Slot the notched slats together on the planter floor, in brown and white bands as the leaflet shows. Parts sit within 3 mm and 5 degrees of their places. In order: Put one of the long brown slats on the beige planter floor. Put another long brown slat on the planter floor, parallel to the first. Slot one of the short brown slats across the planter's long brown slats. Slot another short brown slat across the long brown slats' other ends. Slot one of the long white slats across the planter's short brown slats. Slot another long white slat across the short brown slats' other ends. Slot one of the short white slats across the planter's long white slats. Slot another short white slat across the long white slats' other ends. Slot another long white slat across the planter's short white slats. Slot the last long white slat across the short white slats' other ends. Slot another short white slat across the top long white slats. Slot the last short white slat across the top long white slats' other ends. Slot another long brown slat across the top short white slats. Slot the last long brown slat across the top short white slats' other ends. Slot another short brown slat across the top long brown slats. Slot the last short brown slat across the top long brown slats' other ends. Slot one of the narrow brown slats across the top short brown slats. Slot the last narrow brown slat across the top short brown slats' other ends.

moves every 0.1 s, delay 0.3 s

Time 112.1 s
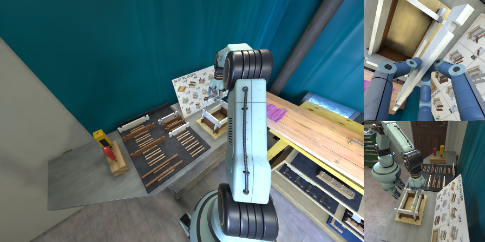C547 R554627415502600500439501579003t500487645i505506643m495506643e545540331 E464547

R500506500
hold
hold
hold
hold
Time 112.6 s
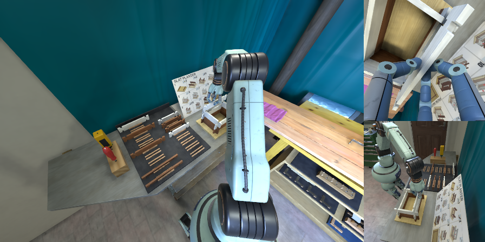C547 R554634415503600500439502579003t500487645i505506643m495506643e545542333 E464547

R500501499499500500500
R499503500
R499505500
R500505500
R501505500
R500505500
R500505500
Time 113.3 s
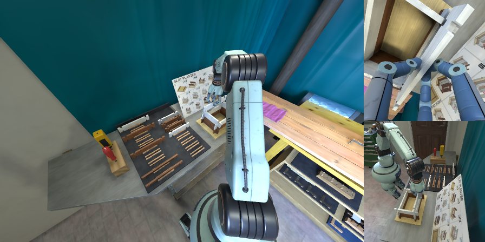C547 R554636414503600499439503579003t500487645i505506643m495506643e545542333 E464547

R500504500
R500504500
R500505500
R500505500
R500505500
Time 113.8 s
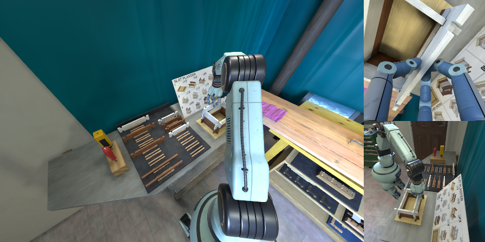C547 R554638414503600499439503579003t500487645i505506643m495506643e545543334 E464547

R500505500
R500504500
Ri476483477
hold
hold
